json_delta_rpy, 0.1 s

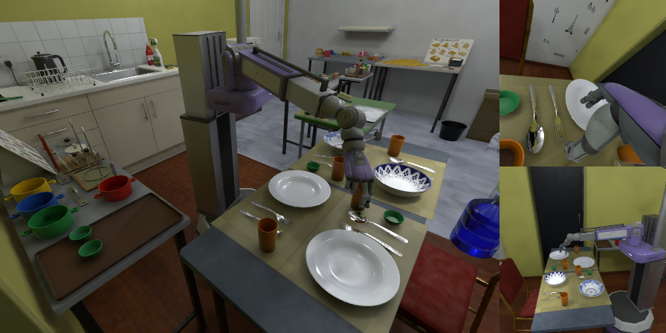R 654 -381 128, 0 0 -100, 49 -87 0, 76, tips 15 2 122, 24 93 122, 6 93 123, -8 31 78, -18 32 70. Base. Camera 647 -1054 609, -41 74 -53, 89 46 -3

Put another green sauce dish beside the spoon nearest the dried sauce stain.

{"arm": {"position": {"x": -20.7, "y": -14.0, "z": -0.4}, "rotation": {"roll": -0.2, "pitch": 0.1, "yaw": -0.4}, "grip": 0.82}}
